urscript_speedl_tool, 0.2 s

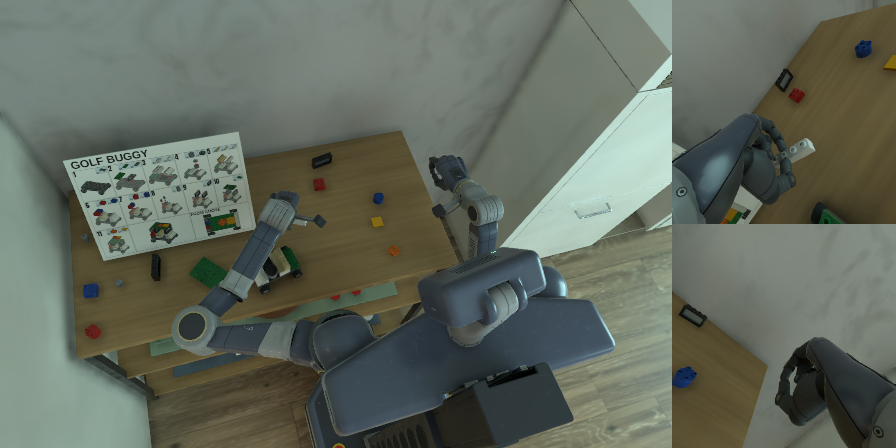R 371 1117 771, -14 87 48, -32 -50 80, 0, tips 17 40 105, 19 51 108, 7 44 67, -10 42 60, -22 40 55. L -25 1197 650, -1 100 0, -13 0 -99, 3, tips 18 -33 106, 20 -59 108, 6 -44 66, -9 -41 59, -21 -40 53. Base. Camera 1268, 8 88 47, 100 -9 0

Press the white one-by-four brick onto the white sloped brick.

speedl(in_tool([0.002, -0.001, -0.002, 0.00, 0.00, 0.00]), a=5) # right
rq_move(255) # right
set_thumb([0.000, 0.000, 0.000]) # right
set_index([0.000, 0.000, 0.000]) # right
set_middle([0.000, 0.000, 0.000]) # right
set_ring([0.000, 0.000, 0.000]) # right
set_little([0.000, 0.000, 0.000]) # right
speedl(in_tool([-0.039, 0.106, -0.080, -0.01, 0.00, 1.21]), a=5) # left
rq_move(254) # left
set_thumb([0.000, 0.000, 0.000]) # left
set_index([0.000, 0.000, 0.000]) # left
set_middle([0.000, 0.000, -0.005]) # left
set_ring([0.000, -0.002, -0.005]) # left
set_little([-0.001, -0.004, -0.005]) # left
set_base([0.000, 0.000, 0.00])
